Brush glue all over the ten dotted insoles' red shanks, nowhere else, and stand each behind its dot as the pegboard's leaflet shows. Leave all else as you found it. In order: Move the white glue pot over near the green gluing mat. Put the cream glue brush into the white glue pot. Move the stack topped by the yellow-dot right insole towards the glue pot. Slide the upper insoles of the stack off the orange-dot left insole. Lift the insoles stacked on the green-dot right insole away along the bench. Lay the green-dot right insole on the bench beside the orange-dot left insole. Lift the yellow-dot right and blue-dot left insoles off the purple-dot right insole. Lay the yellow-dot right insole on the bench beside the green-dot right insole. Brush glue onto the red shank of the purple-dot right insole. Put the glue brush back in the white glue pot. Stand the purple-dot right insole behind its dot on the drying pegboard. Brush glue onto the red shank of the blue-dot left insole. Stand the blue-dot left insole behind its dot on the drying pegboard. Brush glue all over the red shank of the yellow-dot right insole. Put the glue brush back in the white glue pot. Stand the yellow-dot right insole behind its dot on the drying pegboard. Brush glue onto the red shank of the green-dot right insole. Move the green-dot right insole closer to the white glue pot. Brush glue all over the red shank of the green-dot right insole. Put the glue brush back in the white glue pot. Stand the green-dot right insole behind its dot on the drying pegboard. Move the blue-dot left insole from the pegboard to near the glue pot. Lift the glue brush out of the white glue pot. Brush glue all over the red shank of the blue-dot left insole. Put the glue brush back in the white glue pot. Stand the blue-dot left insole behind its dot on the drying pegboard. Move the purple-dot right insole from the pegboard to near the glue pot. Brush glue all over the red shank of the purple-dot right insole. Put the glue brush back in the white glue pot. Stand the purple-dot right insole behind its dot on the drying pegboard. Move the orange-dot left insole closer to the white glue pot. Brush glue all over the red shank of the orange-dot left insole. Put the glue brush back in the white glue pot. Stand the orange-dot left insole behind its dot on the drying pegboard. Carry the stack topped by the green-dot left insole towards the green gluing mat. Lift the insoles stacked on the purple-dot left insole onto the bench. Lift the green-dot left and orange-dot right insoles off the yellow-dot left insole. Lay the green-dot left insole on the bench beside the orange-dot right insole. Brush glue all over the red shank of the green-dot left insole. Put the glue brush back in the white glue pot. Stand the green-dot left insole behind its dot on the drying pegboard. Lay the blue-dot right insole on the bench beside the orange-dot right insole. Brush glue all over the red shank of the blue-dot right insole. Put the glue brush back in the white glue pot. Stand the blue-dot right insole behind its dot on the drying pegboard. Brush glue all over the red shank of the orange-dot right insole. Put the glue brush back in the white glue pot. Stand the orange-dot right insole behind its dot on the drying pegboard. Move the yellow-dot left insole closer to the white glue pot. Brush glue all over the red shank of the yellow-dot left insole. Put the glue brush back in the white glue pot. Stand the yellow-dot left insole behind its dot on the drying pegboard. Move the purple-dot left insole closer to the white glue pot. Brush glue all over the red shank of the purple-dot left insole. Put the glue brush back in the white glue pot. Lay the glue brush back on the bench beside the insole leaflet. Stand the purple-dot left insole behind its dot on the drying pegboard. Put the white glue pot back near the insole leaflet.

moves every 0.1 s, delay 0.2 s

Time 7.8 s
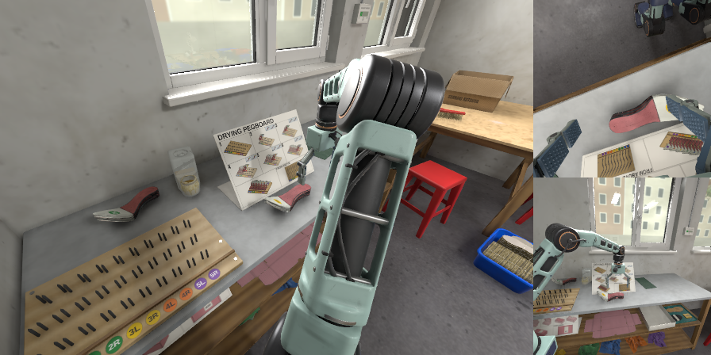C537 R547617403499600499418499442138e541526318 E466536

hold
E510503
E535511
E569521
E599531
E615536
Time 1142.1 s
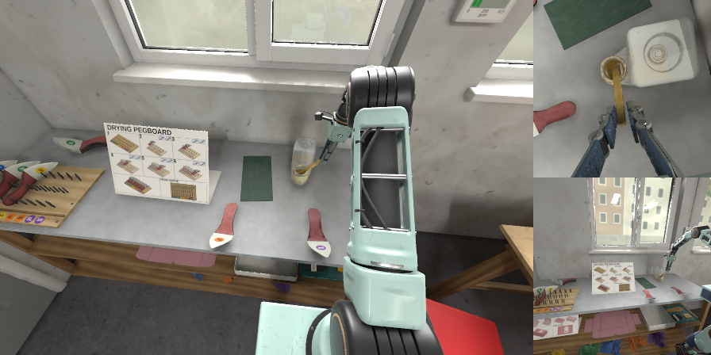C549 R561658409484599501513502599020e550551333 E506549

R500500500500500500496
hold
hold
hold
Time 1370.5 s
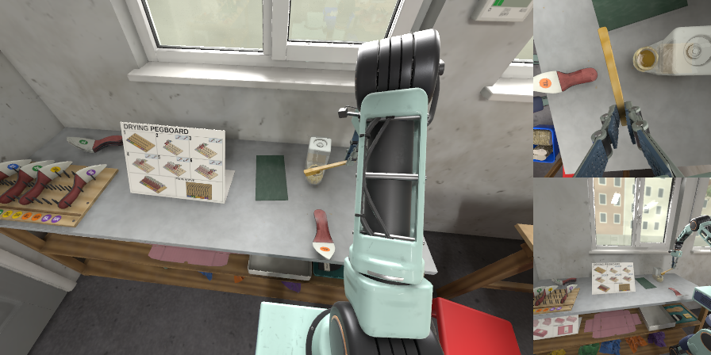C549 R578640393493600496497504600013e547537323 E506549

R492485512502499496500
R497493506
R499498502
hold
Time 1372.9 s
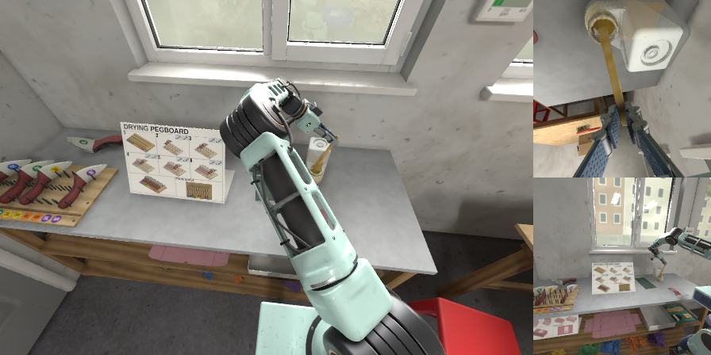C549 R566638412574568505494500600013e500561326 E506549

R505520500500500508500
R506516500500500508500
R507513501500500508500
R508510501500500509500
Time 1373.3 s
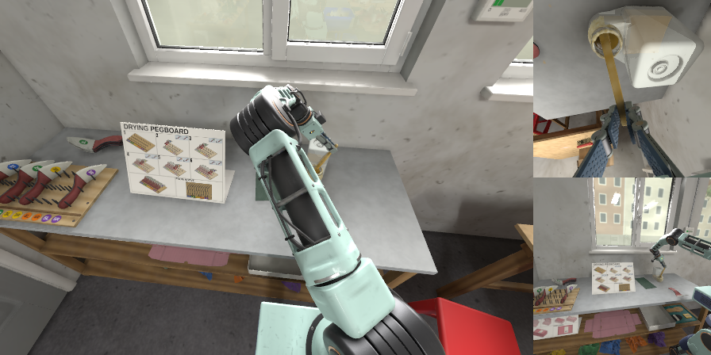C549 R568647412566575504494500600013e504562329 E506549

R509509500500500509500
R510509500500499509500
R509508501499499507500
R507506500499500506500
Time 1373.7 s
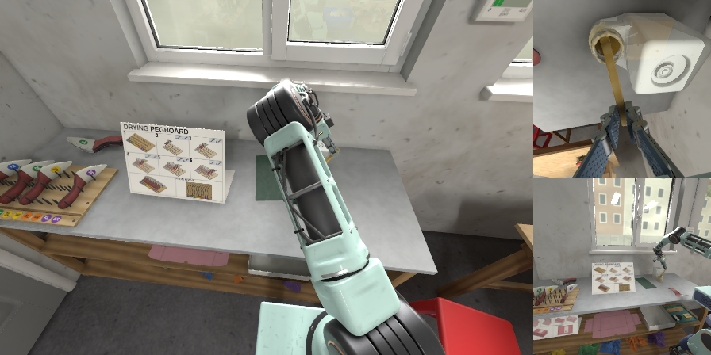C549 R571652412556583504494500600013e511559331 E506549

R504504500
R501501500500500501519
hold
hold
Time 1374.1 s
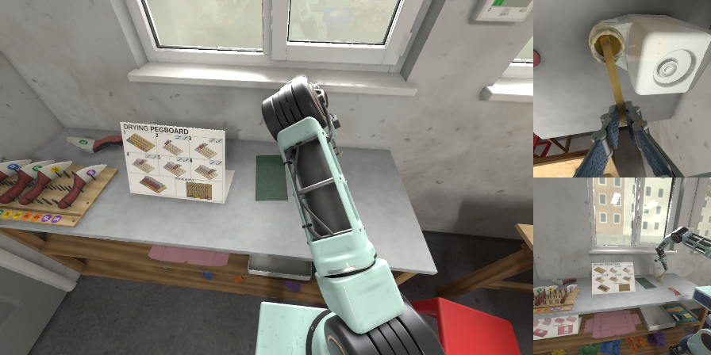C549 R574654412550587503494500600013e517558332 E506549

hold
hold
hold
hold
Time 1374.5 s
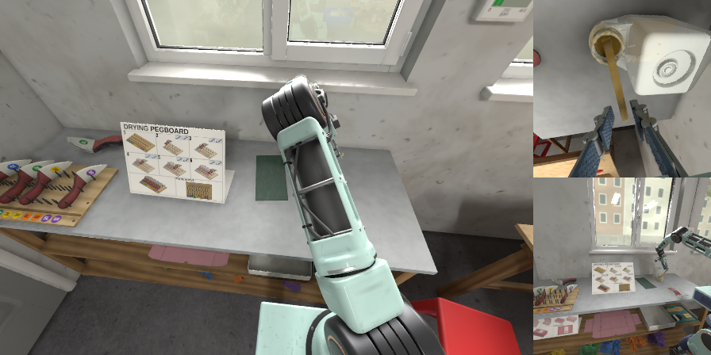C549 R574654412550587503494500600032e517558332 E506549

hold
R499499500
R496493500
R493486500500500501514
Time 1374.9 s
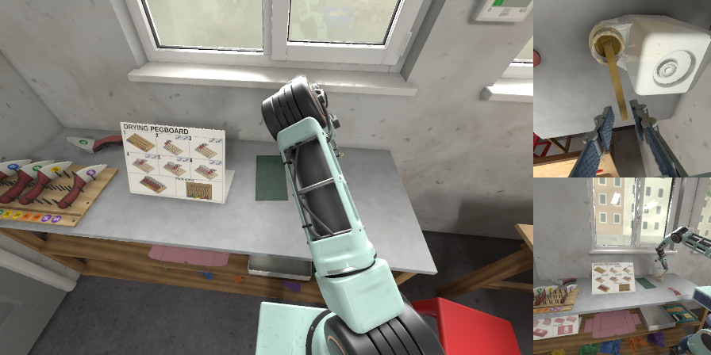C549 R574654412550587503494500600032e517558332 E506549

R494483499500500508500
R499484500500500515500
R510489500499500523500
R515496501498500529500
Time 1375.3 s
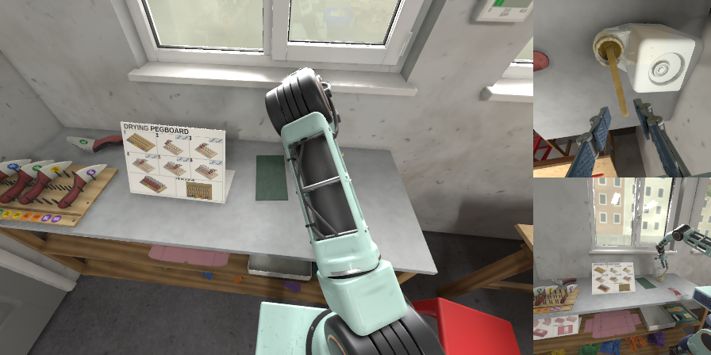C549 R571649412546589503493500600044e519554331 E506549

R518499501498500531500
R517499501499500529500
R513498500500500522500
R508499500500500515500
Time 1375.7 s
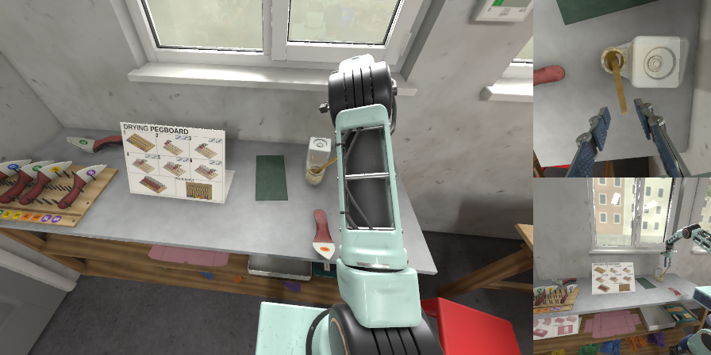C549 R576646413509600500494501600046e543550333 E506549

R503500500
R502501500500500502500
hold
hold
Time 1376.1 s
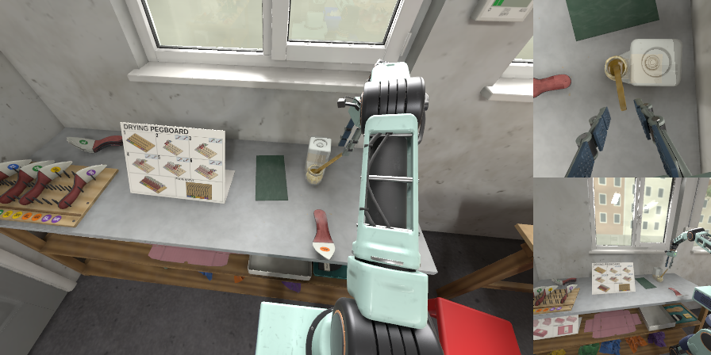C549 R580646413485599499494500600046e558555334 E506549

hold
hold
R498507501499499500490
R496514503498498500500
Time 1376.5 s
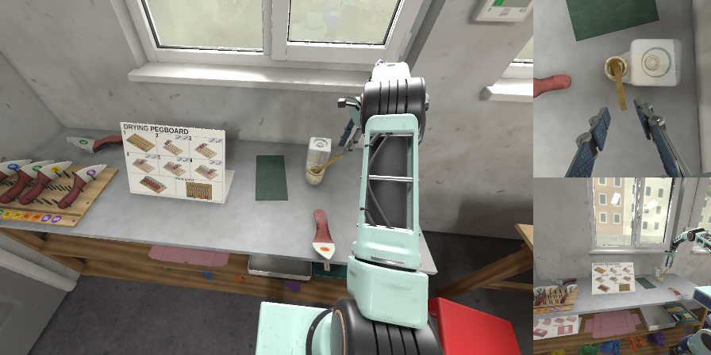C549 R580646413485599499494500600046e558556334 E506549

R495520503
R496521501
R497519499
R498516500
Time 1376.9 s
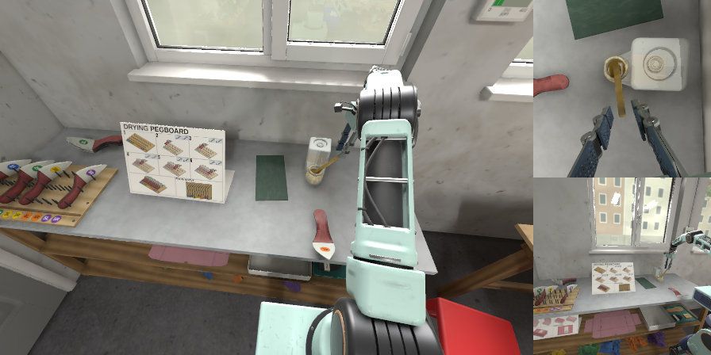C549 R578652414485599497492502600036e558560336 E506549

R498509500
R499503500
hold
R500500500500500500474
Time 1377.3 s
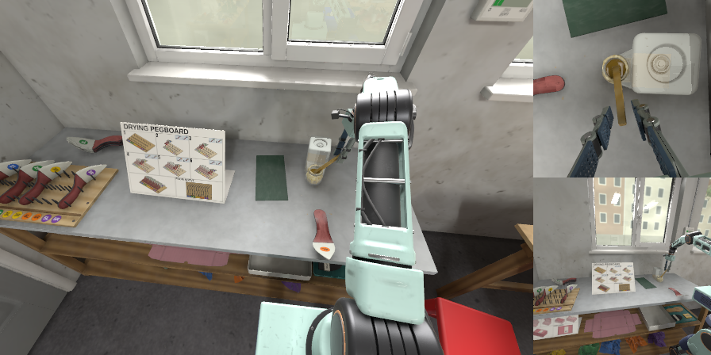C549 R578658413485599497492502600036e558562337 E506549

hold
hold
hold
hold
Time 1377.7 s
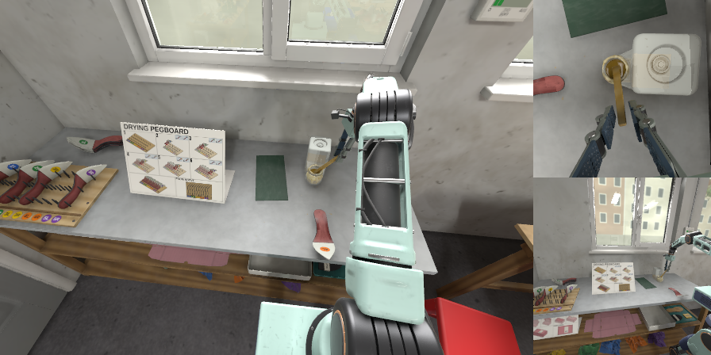C549 R577658414485599497492502600021e558562337 E506549

hold
hold
R501500500500500500497
R501500500500500500497
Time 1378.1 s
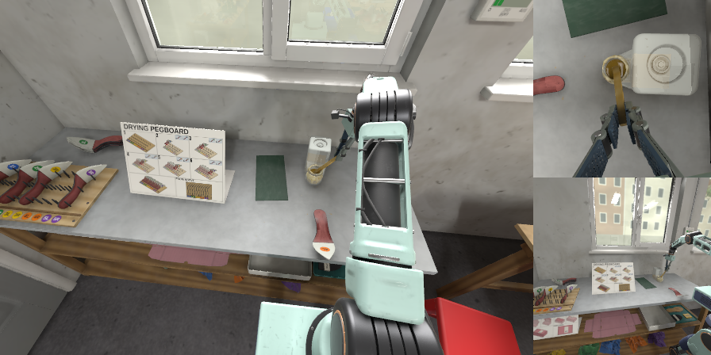C549 R577658414485599497492502600013e558562337 E506549

R500500500500500500506
hold
hold
hold
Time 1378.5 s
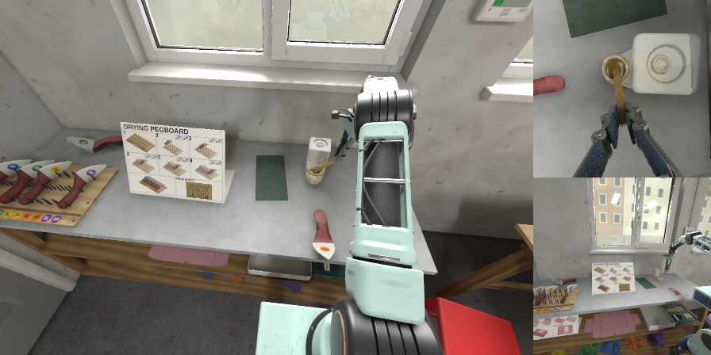C549 R578658414485599497492502600013e558562337 E506549

hold
hold
hold
R496496500501500496500
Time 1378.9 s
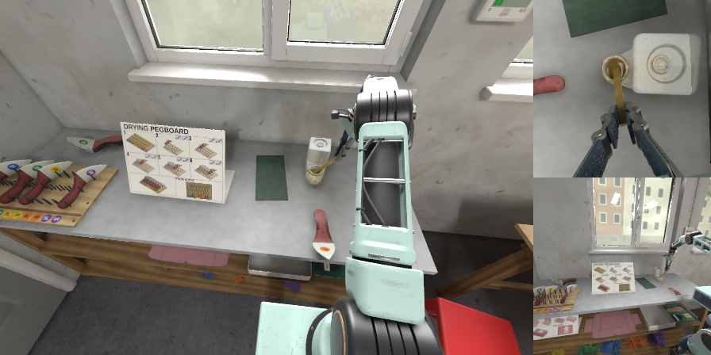C549 R578658414485599497492502600013e558562337 E506549

R493491500501500492500
R490487499501499490500
R489486499501499489500
R489486499501500489500
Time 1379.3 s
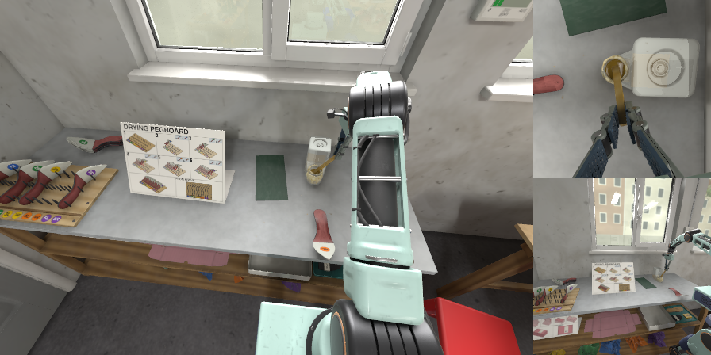C549 R576655414493600499492501600013e554558336 E506549

R489485499501499489500
R490483499501499490500
R491480499501500490500
R494476499501500491500
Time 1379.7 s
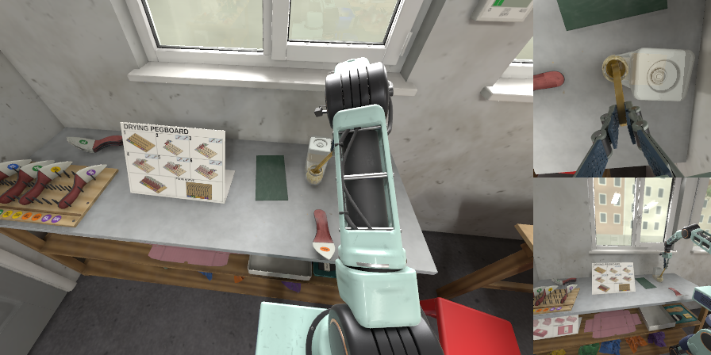C549 R571650413507600501491500600013e542551333 E506549

R496476499500500492500
R497481500500500494500
R498489500500500496500
R499494500
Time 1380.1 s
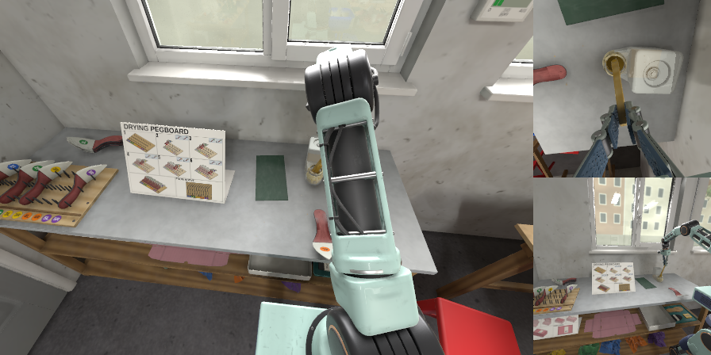C549 R569640413521598503490499600013e533545329 E506549

R499497500500500499500
R499498500500500499500
R498498500
R499498500
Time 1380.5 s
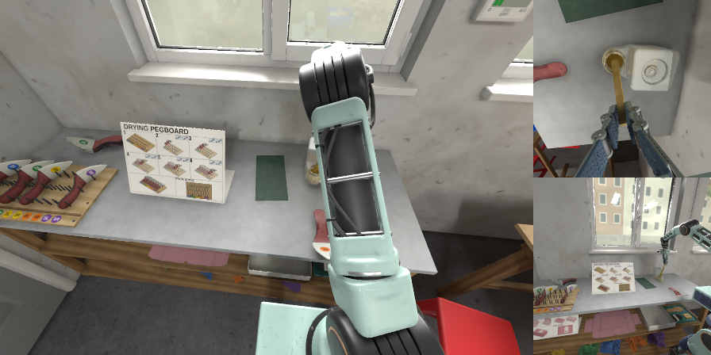C549 R568636413525597503490500600013e531544328 E506549

R499498500500500499500
R499498500
R498498500
R499498500
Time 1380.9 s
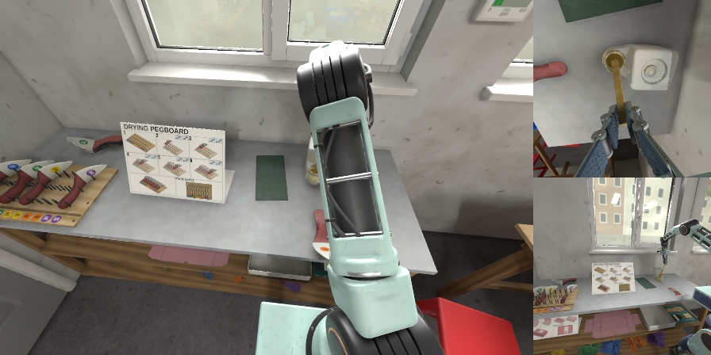C549 R567636412526597503490500600013e530544328 E506549

R500498500500500499500
R499497500
hold
R499498500
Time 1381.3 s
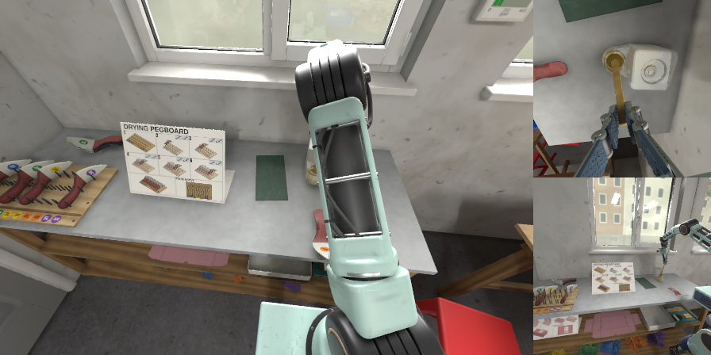C549 R567635412527596503490500600013e529544328 E506549

R499498500500500499500
R499497500
R499498500
R499498500500500499500
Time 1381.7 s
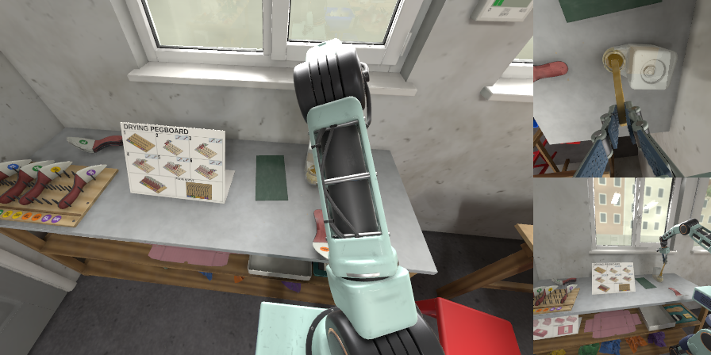C549 R566634412528596503490500600013e529544327 E506549

R499498500
R499498500
R499497500
R499497500500500499500
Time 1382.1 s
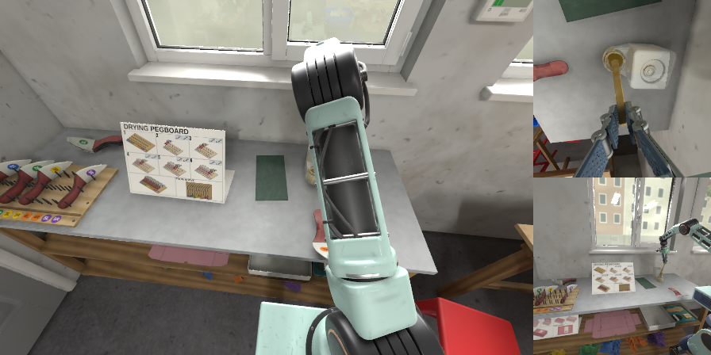C549 R566633412529596503490500600013e528543327 E506549

R499498499
R499498499
R499498500
R499498500500500499500
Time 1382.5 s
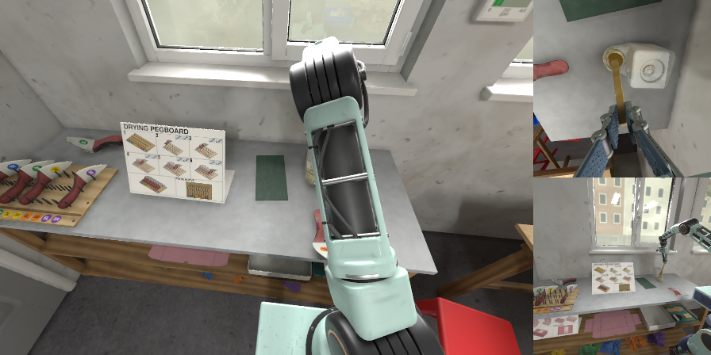C549 R566632412530595503490500600013e527543327 E506549

R499498500
R499498500
R499497500
R499498500
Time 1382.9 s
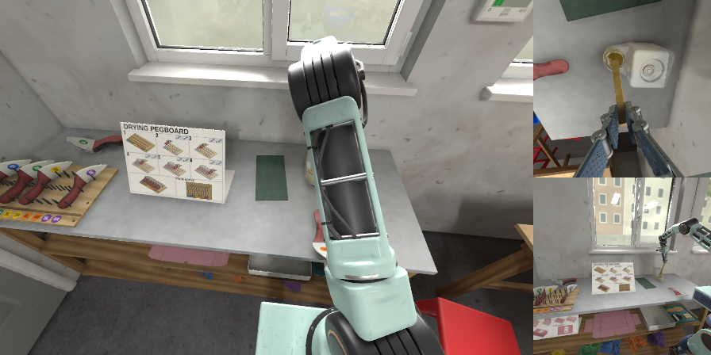C549 R565631412531595503490500600013e527543326 E506549

R499497500500500499500
R499496500
R499494498
R504496490501501506500
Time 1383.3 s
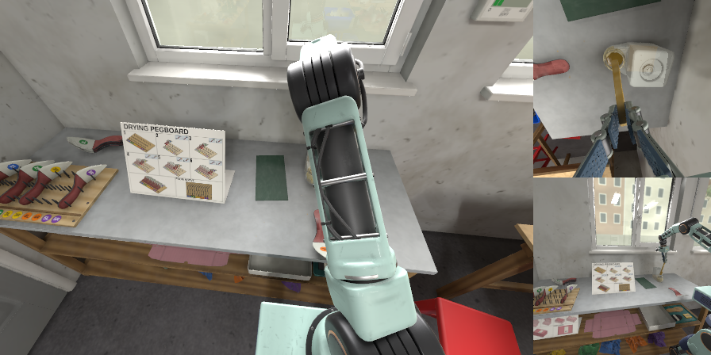C549 R565630412531595503490500600013e526543326 E506549

R509500481501501512500
R513507473500501517500
R514514470500501519500
R514518470500501519500
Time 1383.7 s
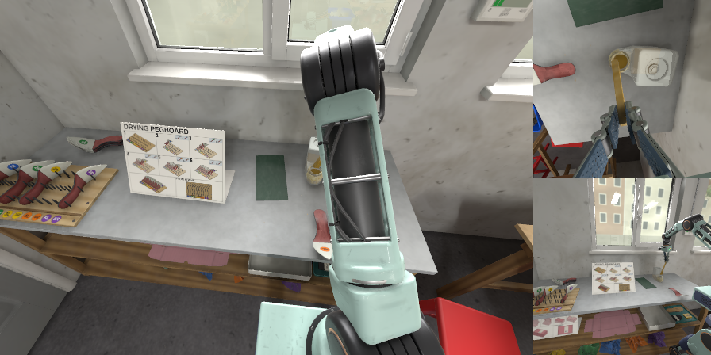C549 R567629407520598504491498600013e530537323 E506549

R514519470500501518500
R514521470500502519500
R514522470500502519500
R514523470500501519500
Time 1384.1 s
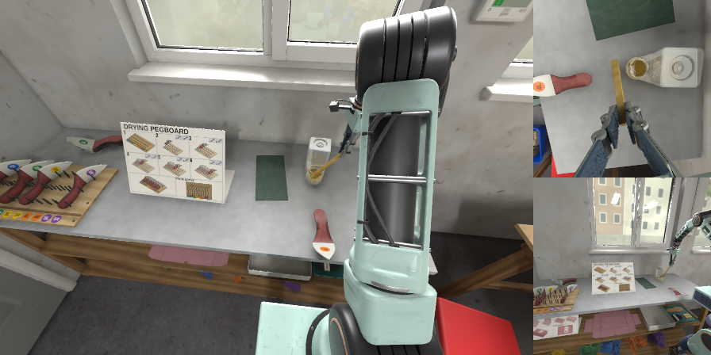C549 R573636395496600503493496600013e544530318 E506549

R514524470499501519500
R514526470499501519500
R514528470500501519500
R514529470500501518500e540525505
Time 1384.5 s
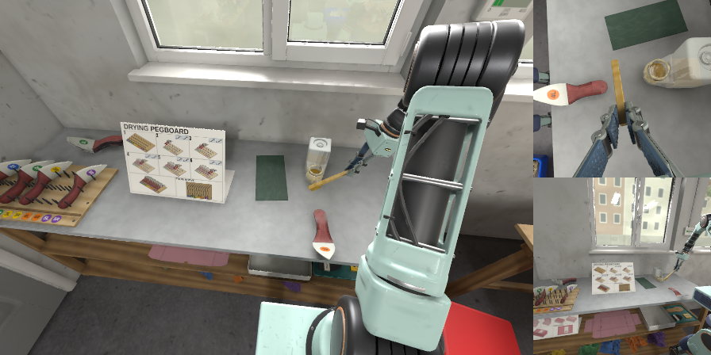C549 R580647380464593503498496600013e561532317 E506549

R514531469499501518500
R514532470498501518500
R515533470499501519500
R514534471499501519500
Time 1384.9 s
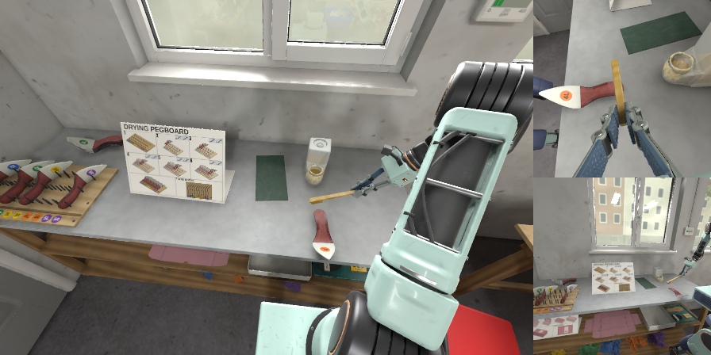C549 R585659369442581503500496600013e579543319 E506549

R514535471499501517500
R510529478499501513500
R507521485499501509500
R503510493
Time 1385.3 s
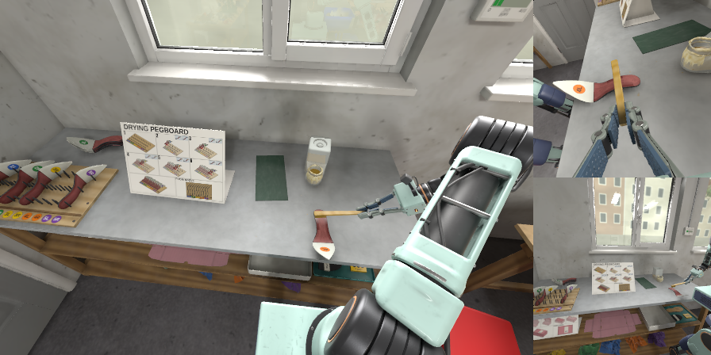C549 R592675354420560502502499600013e599565319 E506549

hold
hold
R500500500500499500500
hold
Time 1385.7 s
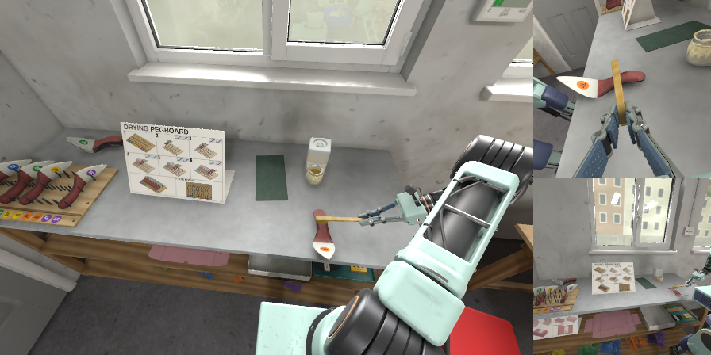C549 R593679352417556503503500600013e604573317 E506549

hold
R501502495502500500500
R502505487505500500500
R503509478509500499500
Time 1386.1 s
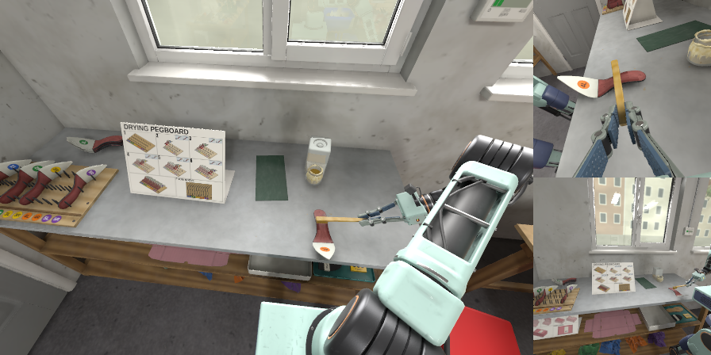C549 R593679352417556502502499600013e604574317 E506549

R503511473511500499500
R503510476509500499500
R503507483506499499500
R501509492
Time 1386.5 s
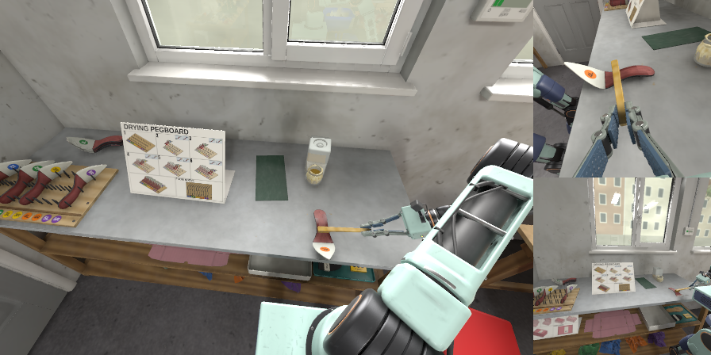C549 R595683342417555510502486599013e608571312 E506549

R499511498
R491509501
R484505501
R489502500
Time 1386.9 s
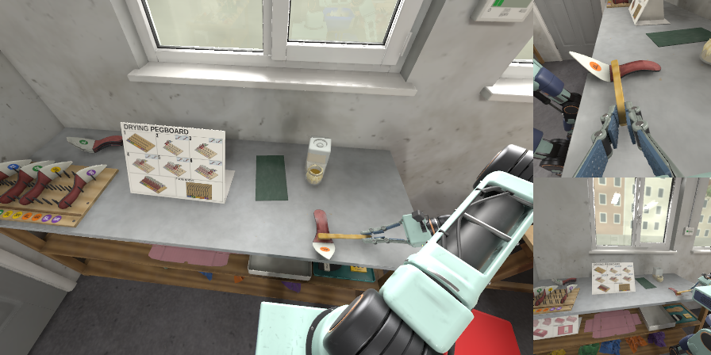C549 R595687339418556511501482598013e611573310 E506549

R500502500500500499500
R508501500
R512500499
R513500499
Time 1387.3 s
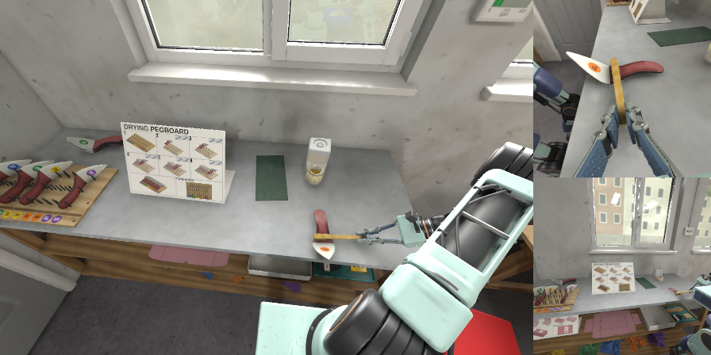C549 R592688339418556511501482598013e610572311 E506549

R513500499500501499500
R512500499
R510500500
R498498501
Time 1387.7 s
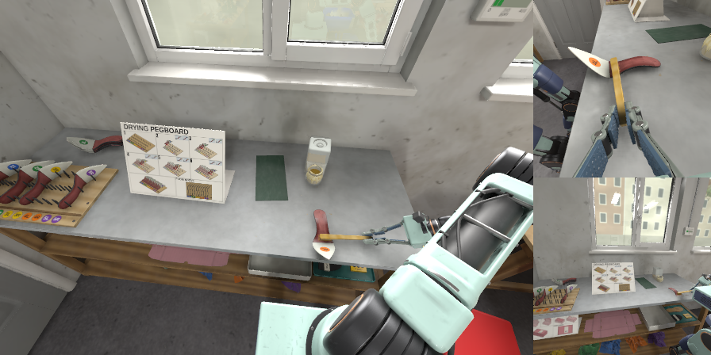C549 R597688339419557512502482598013e611574310 E506549

R486496501
R480498501
R480501501
R489502501
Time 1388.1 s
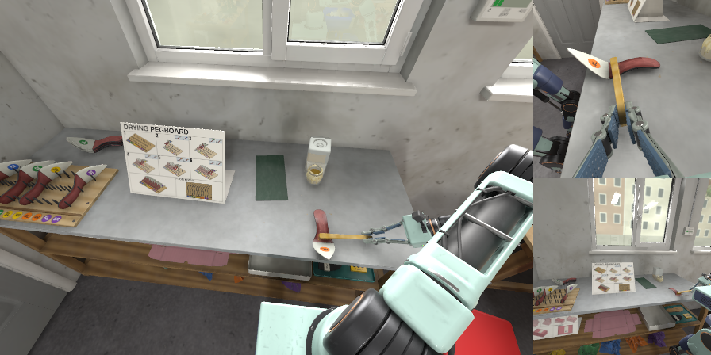C549 R596687339419557512502482598013e611573310 E506549

R500502500
R508501499
R512500499500500499500
R513500499
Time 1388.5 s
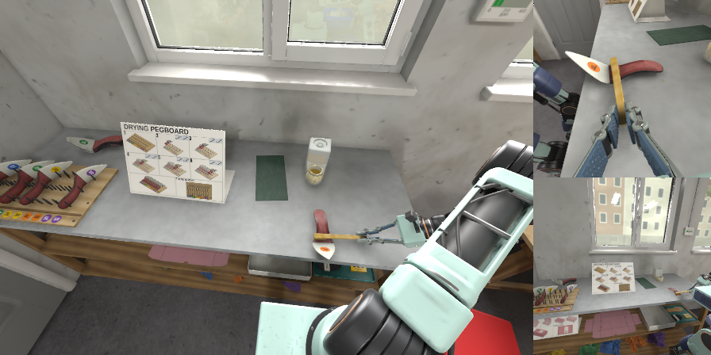C549 R592688339419557512502482598013e610571311 E506549

R513500499
R513500500
R509500500
R497498500
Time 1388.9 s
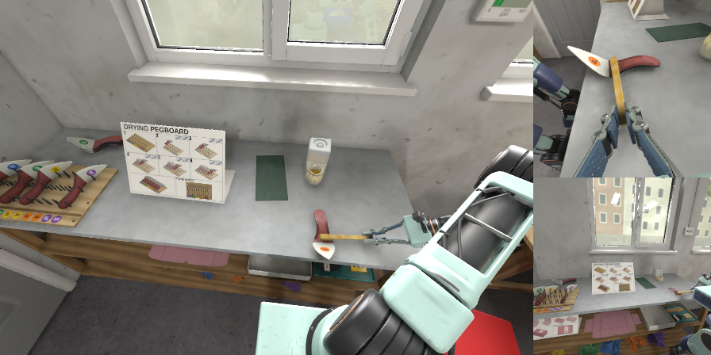C549 R598688339419558512501482598013e611573310 E506549

R486497500e492489505
R480498501
R481501501
R490502501500500500500
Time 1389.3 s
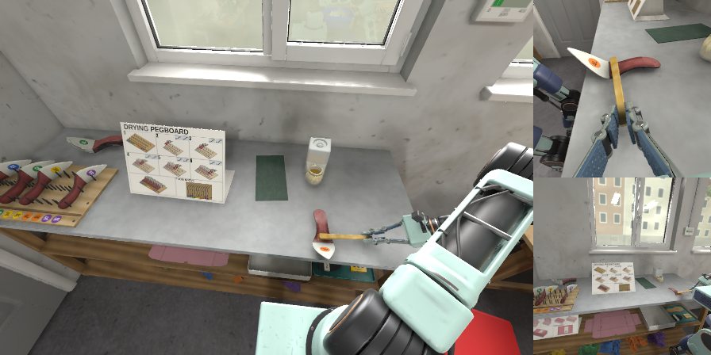C549 R595687339419558512502482598013e610572310 E506549

R499502500500500499500
R507501500
R512501499
R513500499
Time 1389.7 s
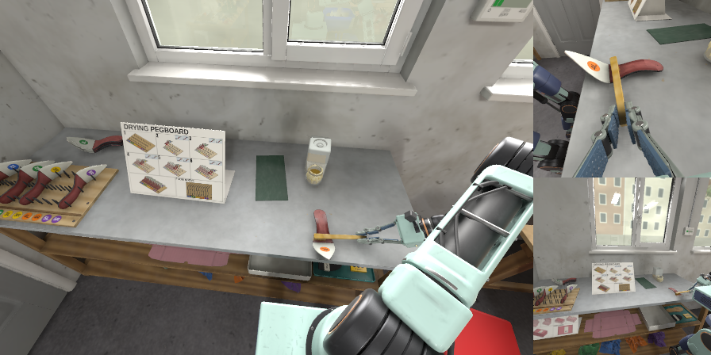C549 R591688339420559512501482598013e609570311 E506549

R513500499
R512500499500500499500
R510500500
R498498500
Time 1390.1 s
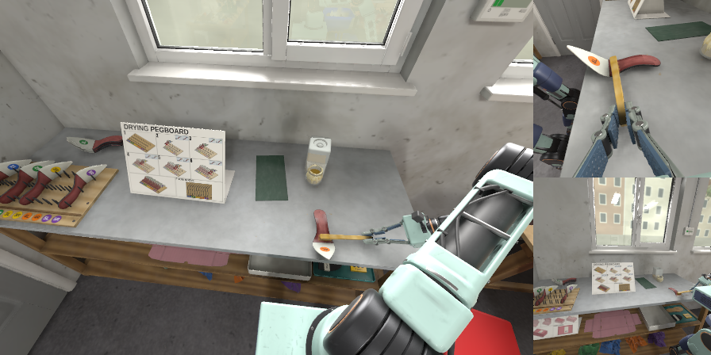C549 R597688339420559512501482598013e610572310 E506549

R486496501
R479497502
R481500501
R490503500500500500500
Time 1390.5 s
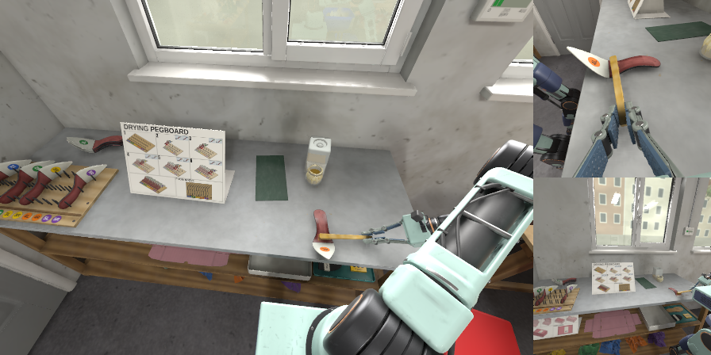C549 R595687339421560512501482598013e610571310 E506549

R500503500
R507501500
R512500499500500499500
R513500499
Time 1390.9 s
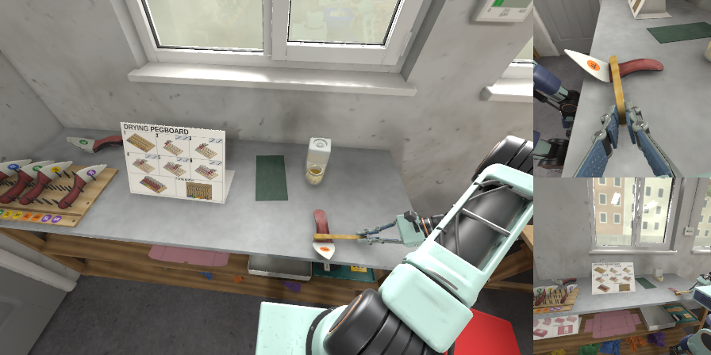C549 R592688339421560512501482598013e608569311 E506549

R513500499
R512500499
R509500499500501499500
R498498501
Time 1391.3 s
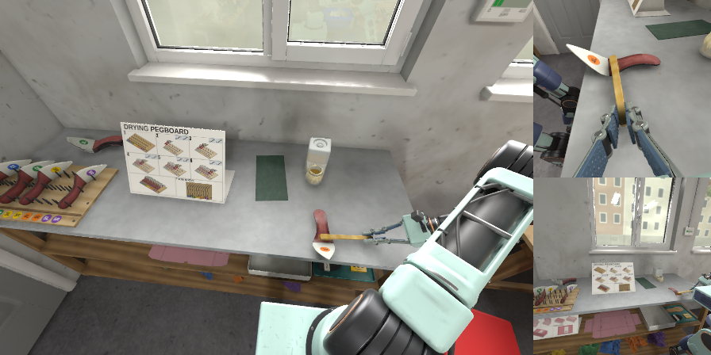C549 R597688339421560512501482598013e610571310 E506549

R486496501500500500500
R480498501
R481501501
R489502501
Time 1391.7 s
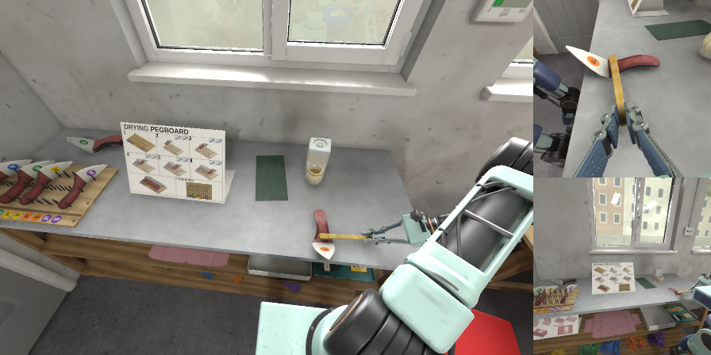C549 R595687339422561512502482598013e609569310 E506549

R499502500500500500500
R508501500
R512500499500500499500
R513500499
